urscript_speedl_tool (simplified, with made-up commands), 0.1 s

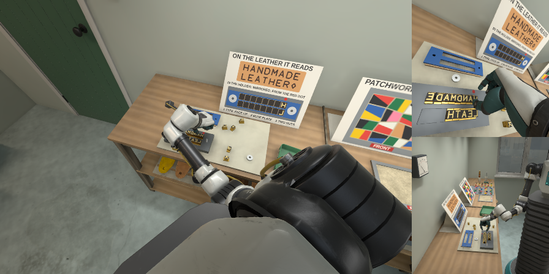R -24 657 504, -5 100 4, 65 0 76, 15, tips 15 26 124, 15 68 125, 7 43 72, -10 41 65, -21 39 59. Base. Head -38 55. Camera 739, 0 82 57, 100 0 0

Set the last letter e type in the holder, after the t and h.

speedl(in_tool([-0.041, 0.100, -0.006, -0.03, 0.12, 0.66]), a=5)
rq_move(216)
set_thumb([0.000, 0.000, 0.000])
set_index([0.000, 0.000, 0.000])
set_middle([0.000, 0.000, 0.000])
set_ring([0.000, 0.000, 0.000])
set_little([0.000, 0.000, 0.000])
set_base([0.000, 0.000, 0.00])
set_head([0.00, 0.00])
